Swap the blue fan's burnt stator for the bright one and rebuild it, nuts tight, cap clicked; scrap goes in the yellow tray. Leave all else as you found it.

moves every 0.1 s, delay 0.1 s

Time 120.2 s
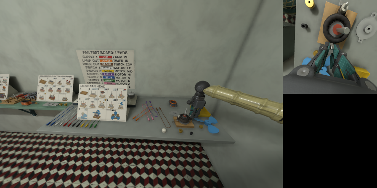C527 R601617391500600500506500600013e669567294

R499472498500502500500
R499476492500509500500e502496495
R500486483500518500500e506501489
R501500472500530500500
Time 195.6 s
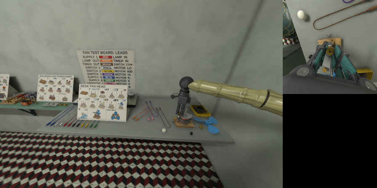C527 R574612393500600501560499580023e657554307

R500501499500553500500e500497499
R500501499499552500500
R500501499499552500500
R500501499500552500500
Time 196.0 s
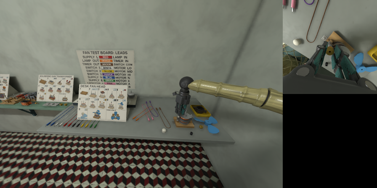C527 R574612393500600500599500515023e657552307

R500501499500552500500e499496499
R500501499500553500500
R500501500500553500500
R500501500500552500500e498494500
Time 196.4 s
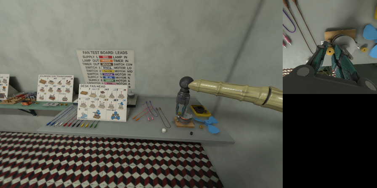C527 R574612393500600501586501449023e657550307

R500501500500552500500
R500501500500552500500
R500501500500553500500e498495500
R500501500500543500500
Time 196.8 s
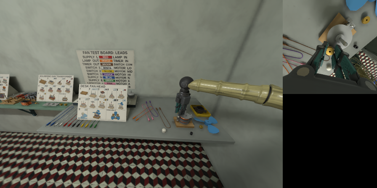C527 R573612393500600501526501403023e656547306

R500501500500522500500
hold
hold
R500500500500500500500
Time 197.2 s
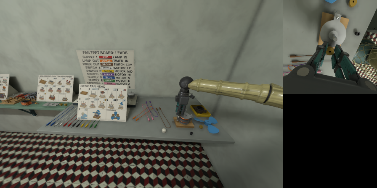C527 R573612393500600501486501401023e655546306

hold
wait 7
R500500500500480500510
R499501500500459500500
R499501499500451500500
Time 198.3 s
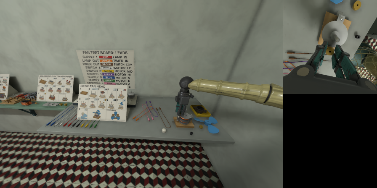C527 R573613393499600501516501401033e656546306

R499500499500450500500e502510502
R500499500500449500500
R500500500500449500500
R499499500500450500500
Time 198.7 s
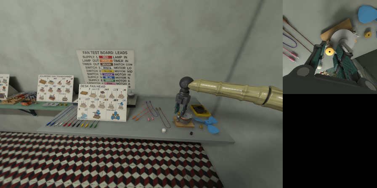C527 R574613393499600500579501439033e656550307

R499499500500450500500
R499499500501449500500e502508501
R500500500501449500500
R500500499500449500500
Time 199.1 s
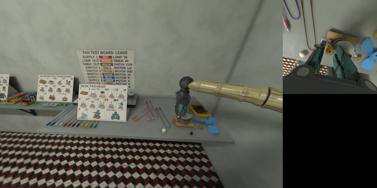C527 R574613393500600501600500509033e657552307

R499499500500449500500
R499499500500449500500e501507501
R500500500500450500500
R500500500500450500500
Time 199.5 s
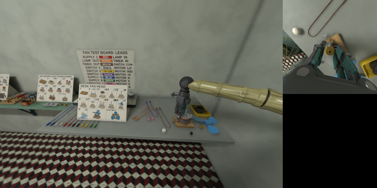C527 R574612393499600500566500575033e657554307

R500499500500449500500
R499499500500449500500e501508502
R500500500500450500500
R500501500500450500500
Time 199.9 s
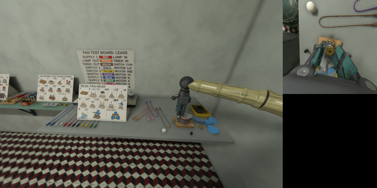C527 R574612393499600500496500600033e658557308

R499500500500449500500
R499499500500449500500
R499500500500449500500e501506501
R500500500501449500500
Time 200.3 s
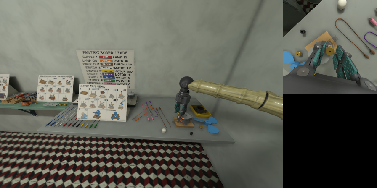C527 R574612393499600500429500570033e658559308

R500500500501449500500
R499499500500450500500
R498499500500450500500e500507502
R499500500500449500500
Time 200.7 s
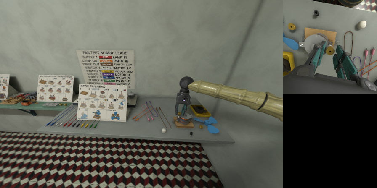C527 R574612393499600501401499512033e658560308

R500500499500449500500
R499499499500456500487
R499499500500473499500
R499499500500488500500
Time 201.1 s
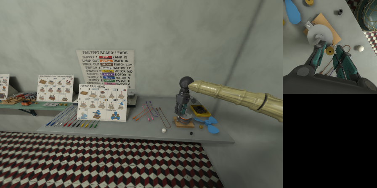C527 R574612393500600500417500445023e658562309

hold
hold
R499500500500500500496
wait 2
R500500500500522500500
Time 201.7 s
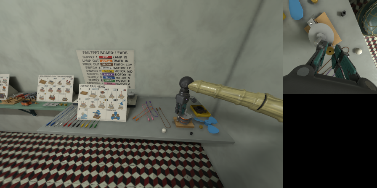C527 R574612393499600500419500442023e658562309

R500500500500543499500e500500500
R500500500500552499500
R500500500500552500500
R500500500500552500500
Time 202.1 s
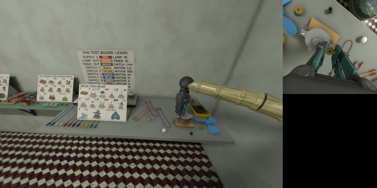C527 R574612393499600500400499498023e658561309

R500500500500552500500
R500500500500552500500e499497500
R500500500500553500500
R500500500500553500500
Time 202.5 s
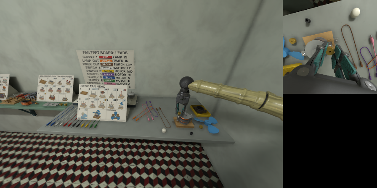C527 R574612393499600501427499569023e658558308

R500500500500552500500e499496500
R500500500500552500500
R500499500500552500500
R500499500500552500500e499497500
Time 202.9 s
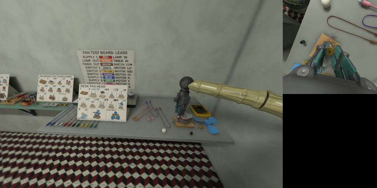C527 R574612393499600501487499599023e658557308

R500499499499553500500
R500499499499553500500
R500499499500552500500
R500499499500552500500
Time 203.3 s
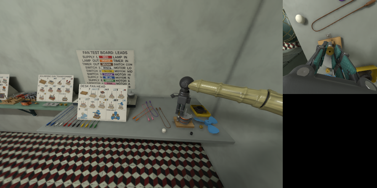C527 R574612393499600501568500573023e658554307

R500499500499552500500e498496501
R500499500499552500500
R499499500500552500500
R499499499500553500500
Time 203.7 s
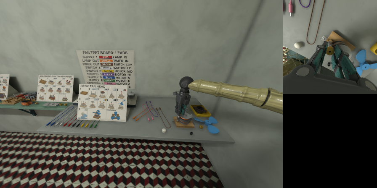C527 R574612393499600501599500514023e657552307

R500499500500553500500e499495499
R500499500500552500500
R500499500500552500500
R499499500500552500500e498494500
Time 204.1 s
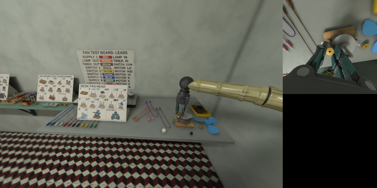C527 R573612393500600501574501433023e656548307

R499499500500552500500
R499499500500552500500
R499499500500543500500
R500499500500522500500
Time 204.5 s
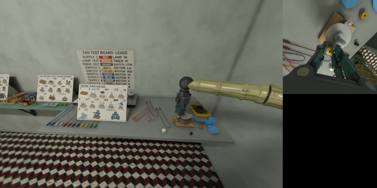C527 R573612393500600501515501401023e655546306

R500499500500506500500
hold
hold
R499499500500479500510e501505501
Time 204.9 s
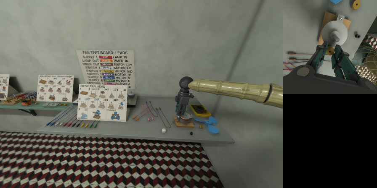C527 R573612393500600501495501400023e655545306

R499499500500457500509
R500500499500449500500
R500500499500448500500e503508500
R500500499500448500500
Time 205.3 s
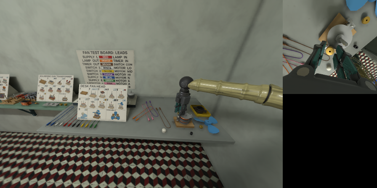C527 R573612393500600500552501415033e656548306

R499500500500448500500
R499500500500448500500e502508501
R499500500500449500500
R500500500500449500500
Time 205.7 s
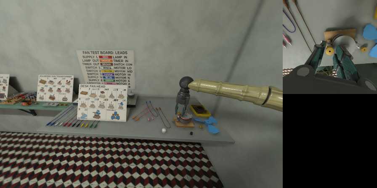C527 R574612393500600500597501476032e657551307

R500500500500448500500
R499499500500448500500e502508501
R499499500500448500500
R500500500500448500500
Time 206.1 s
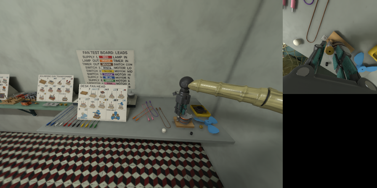C527 R574612393500600500586500550032e657554308

R500500500500449500500
R500500499500449500500e502507500
R499500500500448500500
R500500500500448500500
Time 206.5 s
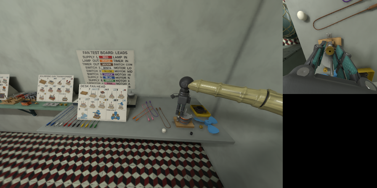C527 R574612393500600500536500593032e658555308

R500500500500448500500
R499499500500448500500e501507501
R499499500500449500500
R500500500500449500500
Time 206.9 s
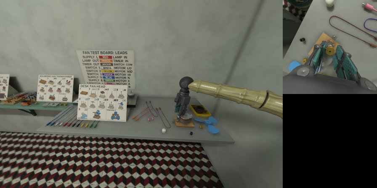C527 R574612393500600500452500588032e658558308

R500500500500448500500
R499499500500448500500e501506501
R499499500500448500500
R499500500500448500500
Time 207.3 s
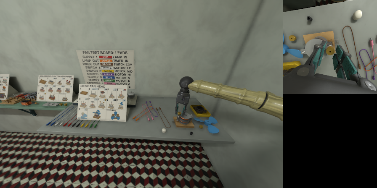C527 R574612393500600500404500529032e658560309

R499500500500449500500
R499500499500449500500e501505500
R499500499500457500488
R500500500500474500500
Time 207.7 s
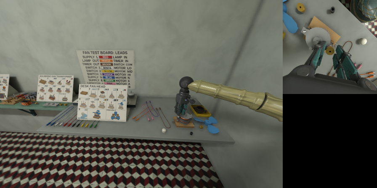C527 R574612393500600500410500456032e658562309

R499499500500489500500
hold
hold
R499499500500500500496
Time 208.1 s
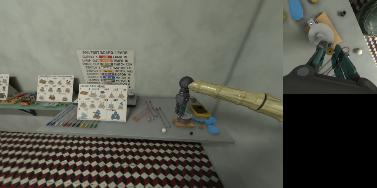C527 R574612393500600500419500442023e658562309

hold
hold
R500499500500522500500
R500499500500543500500e501500499
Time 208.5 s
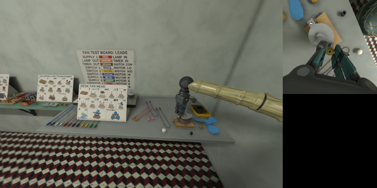C527 R574612393500600500417500445022e658562309

R500499500500551500500
R500499500500552500500
R500499500500553500500
R500499500500552500500e500497499
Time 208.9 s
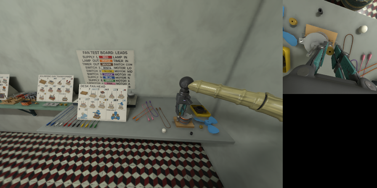C527 R574612393499600500402499518022e658561309

R500499500500552500500
R500499499500552500500
R500499499500553500500
R500499499500553500500e499496500
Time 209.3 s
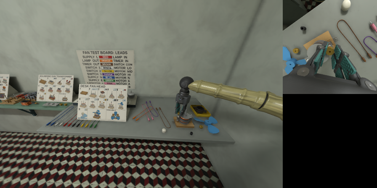C527 R574612393499600501442499582022e658559308

R500499500500552500500
R500499500499552500500
R500499499499552500500
R500499499500552500500e499496499
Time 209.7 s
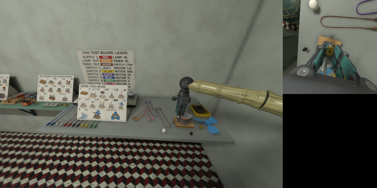C527 R574613393499600501526500597022e658556308

R500499499500552499500
R500499499499553500500
R500499500500553500500e499495500
R500499500500552500500
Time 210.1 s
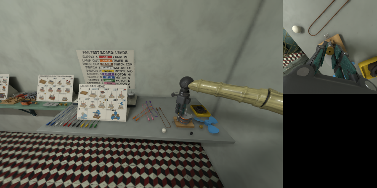C527 R574612393499600501581500558022e657554307

R500499500500552500500
R500499499500552499500e498495500
R500499499500552500500
R500499500500552500500
